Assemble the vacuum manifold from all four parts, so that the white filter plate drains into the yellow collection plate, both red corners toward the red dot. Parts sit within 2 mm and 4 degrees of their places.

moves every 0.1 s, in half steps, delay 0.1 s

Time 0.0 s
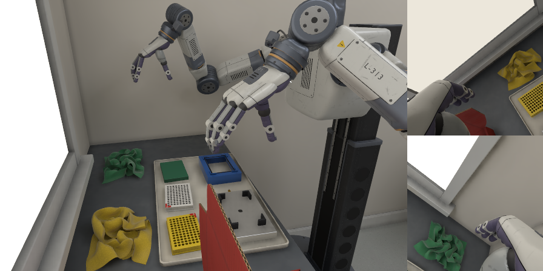C523 R456549498500600500402500479096t515488623i521606624m504606625r487607622l472604602e504562552 L518553372500600500598500522096t515512623i521394624m504394625r488393622l472396602e603553349

hold
R500496500 L500496500
R500484500e500484500 L500484500e500484500
R500466500e500466500 L500468500e500466500
R500450500e498452499 L500450500e498454499
R502444501e497448497 L502444501e494454500
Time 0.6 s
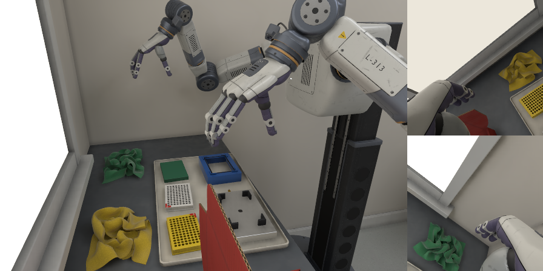C523 R456544498500600500402500479096t515488623i521606624m504606625r487607622l472604602e504559552 L517549372500600500598500522096t515512623i521394624m504394625r488393622l472396602e603550349

R500450500e499452497 L500450500e496456500
R498454499e500454500 L500454500e500454500
R500458500e500456500 L500456500e500454500
R500456500e500456500 L500456500e500456500
R500456500e500456500 L500456500e500456500
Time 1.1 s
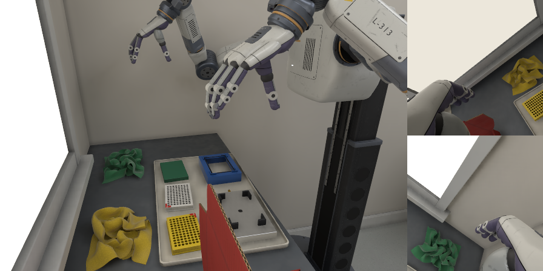C523 R456532498500600500402500479096t515488623i521606624m504606625r487607622l472604602e503547552 L518536372500600500598500522096t515512623i521394624m504394625r488393622l472396602e602538349

R500458500e500458500 L500458500e502456501
R500468500e503464503 L500468500e506460500
R500480500e505476504 L500482500e508472501
Le506488500
hold
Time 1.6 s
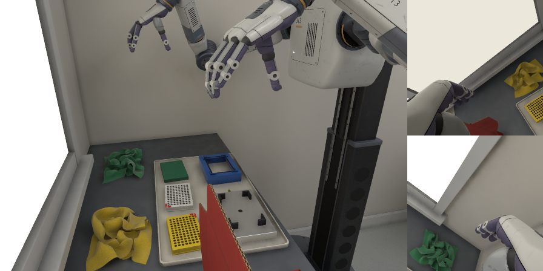C523 R456524498500600500402500478096t515488623i521606624m504606625r487607622l472604602e504537552 L518528372500600500598500522096t515512623i521394624m504394625r488393622l472396602e603528349

hold
L498498499
hold
B500501499
B500508497
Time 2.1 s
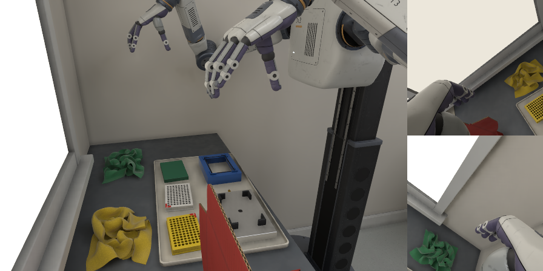C523 R456524498500600500402500479096t515488623i521606624m504606625r487607622l472604602e504537552 L518528372500600500598500522096t515512623i521394624m504394625r488393622l472396602e603528349

B500519493
B500532488
B500542484
B499551480
B498559477
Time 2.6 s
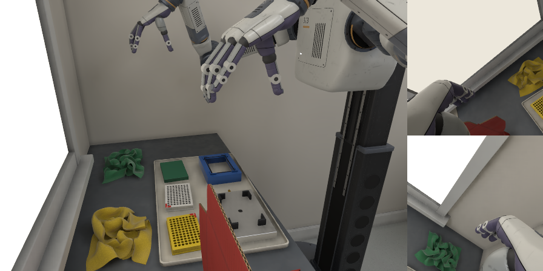C523 R458524492500600500402500482096t515488623i521606624m504606625r487607622l472604602e508537544 L516528364500600500598500518096t515512623i521394624m504394625r488393622l472396602e601528338

B497563476
B495565475
B494565475
B494564475
B493558477
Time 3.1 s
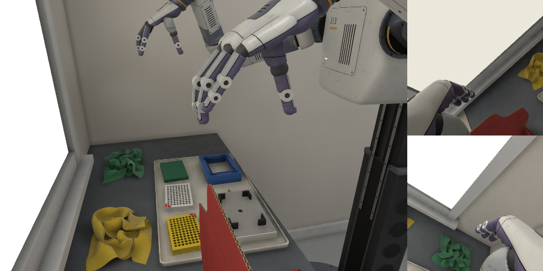C523 R469524471500600500400500492096t515488623i521606624m504606625r487607622l472604602e522537520 L514528337500600500600500509096t515512623i521394624m504394625r488393622l472396602e596528307

B492551479
B493542483
B495532487
B497521492
hold
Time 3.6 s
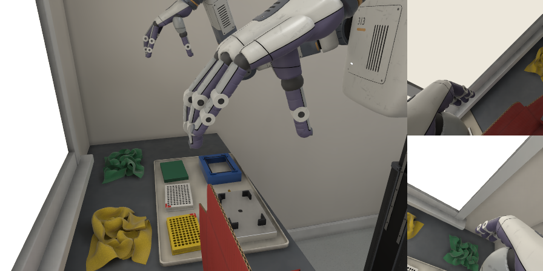C523 R476524457500600500400500498096t515488623i521606624m504606625r487607622l472604602e533537502 L512528321500600500600500502096t515512623i521394624m504394625r488393622l472396602e591528284

hold
hold
hold
hold
hold
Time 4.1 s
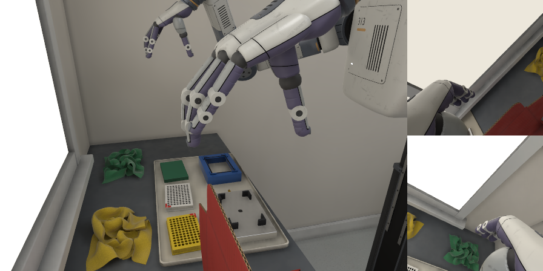C523 R476524458500600500400500498096t515488623i521606624m504606625r487607622l472604602e534537501 L512528322500600500600500502096t515512623i521394624m504394625r488393622l472396602e591528282

hold
hold
hold
hold
hold
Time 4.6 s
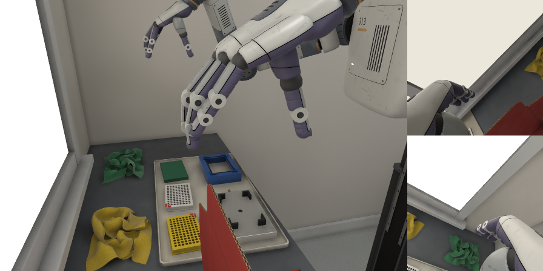C523 R476524457500600500400500498096t515488623i521606624m504606625r487607622l472604602e534537500 L512528321500600500600500502096t515512623i521394624m504394625r488393622l472396602e591528282

hold
R496504498
R491514496501498503500e503502508
R479530494503496503500e507502516
R470548490505494504500e511502526
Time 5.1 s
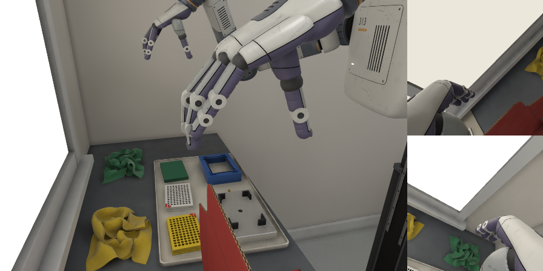C523 R475526456499600501400499497096t515488623i521606624m504606625r487607622l472604602e534538501 L512528321500600500600500502096t515512623i521394624m504394625r488393622l472396602e591528282

R460568488506492507500e515504532
R455590488506490507500e520508541
R455610493506488507500e524508547
R459632501504488506500e530508553
R468650511501486503500e534508555
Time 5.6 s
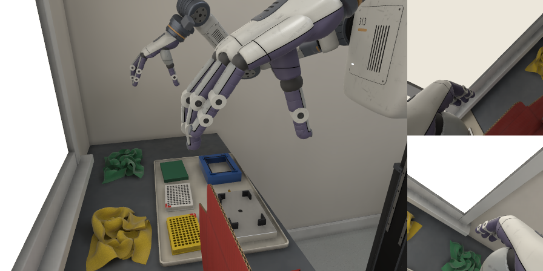C523 R464546454494600506401495489096t515488623i521606624m504606625r487607622l472604602e538539509 L512528321500600500600500502096t515512623i521394624m504394625r488393622l472396602e591528282

R481664525500486500500e539506559
R495670539499488497500e539504557
R509670551497490497500e542502556
R522662558495492496500e542502551
R533648563493494495500e538500545
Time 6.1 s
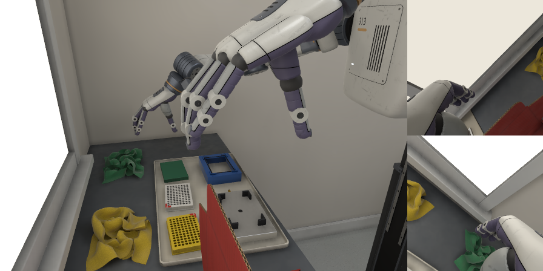C523 R462583461495600506402496480096t515488623i521606624m504606625r487607622l472604602e547540522 L512528321500600500600500502096t515512623i521394624m504394625r488393622l472396602e591528282

R539628563493494495500e535498540
R539604559493496495500e530496534
R534578550495498496500e524494527
R525554534497500497500e515498517
R514528519499500497500
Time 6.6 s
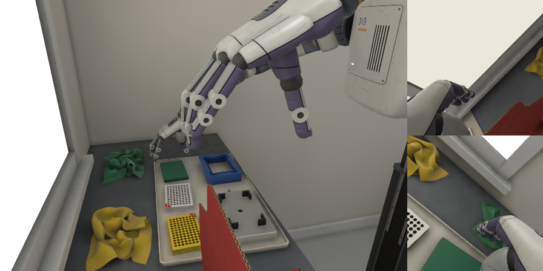C523 R471615477499600500403499476096t515488623i521606624m504606625r487607622l472604602e555539532 L512528321500600500600500502096t515512623i521394624m504394625r488393622l472396602e591528282

hold
hold
hold
R500508500t500501500i500499500r500496500l500497502
R500520500t500508502i500496501m500498500
R500542500t500503501i500497501m500496500
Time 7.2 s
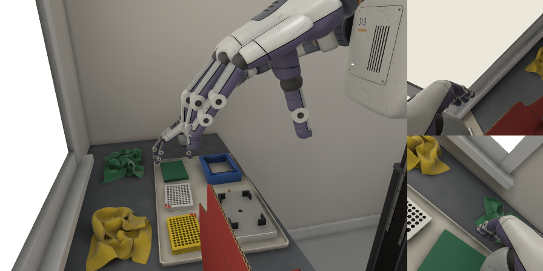C523 R472617478500600500403500476096t515488623i521605624m504606625r487606622l472604603e556539533 L512528321500600500600500502096t515512623i521394624m504394625r488393622l472396602e591528282

R498556499t500504501i500496501m500495500r500497500l500498501
R499550497t500501500m500501500
R498534499t500507501i500496501m500500501
R498514499t499500500i500501500m500499500
Rt500506501i500497501m500496500
